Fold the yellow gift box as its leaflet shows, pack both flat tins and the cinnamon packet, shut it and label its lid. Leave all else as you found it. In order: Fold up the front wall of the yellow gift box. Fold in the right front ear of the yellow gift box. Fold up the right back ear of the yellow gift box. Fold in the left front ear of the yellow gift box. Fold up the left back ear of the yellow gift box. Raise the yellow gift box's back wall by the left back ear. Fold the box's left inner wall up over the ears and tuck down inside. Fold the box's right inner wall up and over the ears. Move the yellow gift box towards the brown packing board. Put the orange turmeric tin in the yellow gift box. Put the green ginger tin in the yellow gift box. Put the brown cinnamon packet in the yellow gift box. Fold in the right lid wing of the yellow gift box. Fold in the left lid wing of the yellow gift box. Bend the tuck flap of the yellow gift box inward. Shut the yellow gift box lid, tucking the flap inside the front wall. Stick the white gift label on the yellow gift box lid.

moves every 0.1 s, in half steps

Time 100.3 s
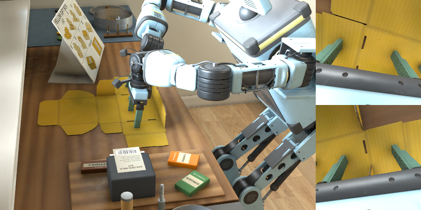C529 R476705646460591493484500599099e502630722 L484706597487599497478500597109e543642543

L499526502498502496500
L496512499498506496500
L495488493497514498500
L501466483497526498478
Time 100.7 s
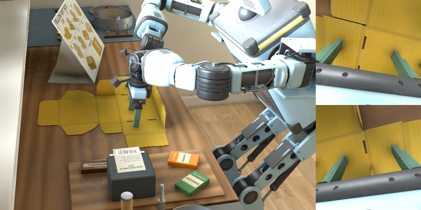C529 R476705646460591493484500599099e502630722 L484704596488599497484501599108e543642543

L517454462498548496500e527470463
L536462442499568494466
L547470427501580493500
L556478425501588493490
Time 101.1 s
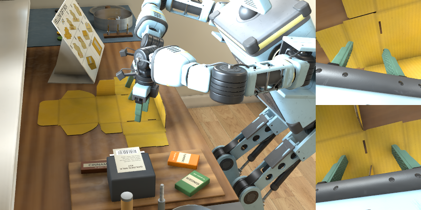C529 R476705646460591493484500599099e502629722 L493696583492600502536501593063e552638532

Re496514492 L561486436501588496500e562500434
L566496445500590497500e563504440
L563500458500588500500e557508450
L562502470502586501496e553508458
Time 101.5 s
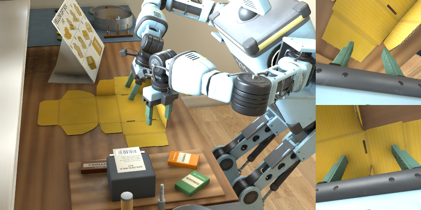C529 R476705646460591493484500599099e502629722 L506694573495600507582500557063e566639518

L568508485500576503500e552510462
L572510498499558504500e547510469
L581518513498532506500e548508471
L585524528499510507500e540510478
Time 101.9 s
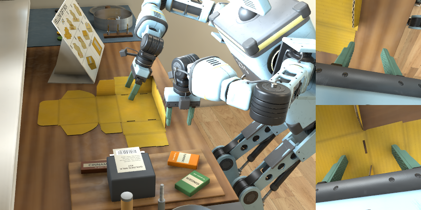C529 R476705646460591493484500599099e502629722 L525696574494599509598505517060e577641511

L554524545499500507500e508508493
L517526556499500507500e473506515
L478518557502500507500e453502527
L453514547506500505500
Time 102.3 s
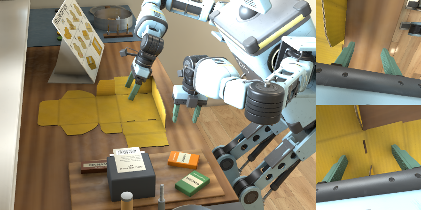C529 R476705646460591493484500599099e502628721 L528700584488599509598511517060e574642512

L439512526510500500500
L427502512513500500497
L428500517511502499500
L438502527508502496489
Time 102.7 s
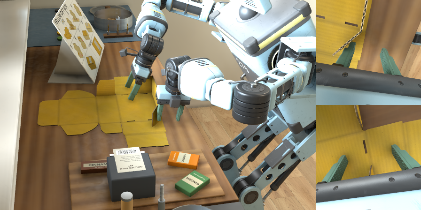C529 R476705646460591493484500599099e502628721 L513701590489598517598508517050e566645517

L451500540503500492500
L463500544502500491486
L474498546502502491500e459494539
L485496544503502492481e467490535
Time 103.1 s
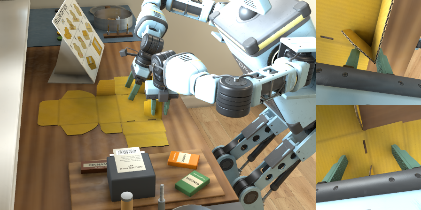C529 R476705646460591493484500599099e502629722 L506701599495598519599501516026e556645526

Re495518496 L496494540
L503494535500500500488
L506496525500500500500
L504494518
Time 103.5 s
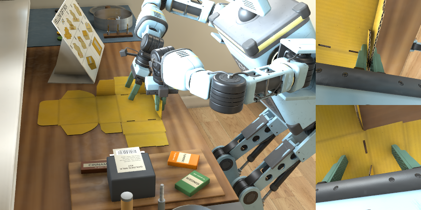C529 R476705646460591493483500599099e502629722 L507700604497598518599500517008e552644530

hold
hold
hold
L499498507503502500507
L496498505
